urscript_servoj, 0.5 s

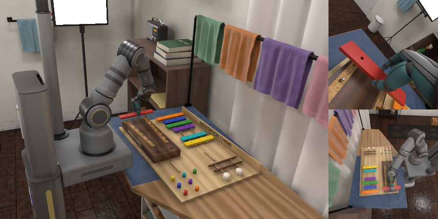R joints 0 31 32 116 43 26 -101, 366 282 102, -1 0 -100, 1 100 0, 15, tips 13 19 104, 13 58 105, 6 36 57. Torso joints 580. Base. Camera -250 -1035 838, 46 77 -44, 87 -49 4
servoj([-0.0027, 0.5477, 0.5563, 2.0213, 0.7458, 0.4477, -1.7606])
rq_move(206)
set_thumb([0.013, 0.019, 0.104])
set_index([0.013, 0.058, 0.105])
set_middle([0.006, 0.036, 0.057])
set_torso([0.580])
set_base([0.000, 0.000, 0.0000])

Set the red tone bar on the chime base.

servoj([0.0023, 0.5840, 0.5612, 2.0185, 0.7503, 0.4224, -1.7821])
rq_move(253)
set_thumb([0.013, 0.025, 0.104])
set_index([0.013, 0.053, 0.104])
set_middle([0.006, 0.036, 0.058])
set_base([0.000, 0.000, 0.0001])
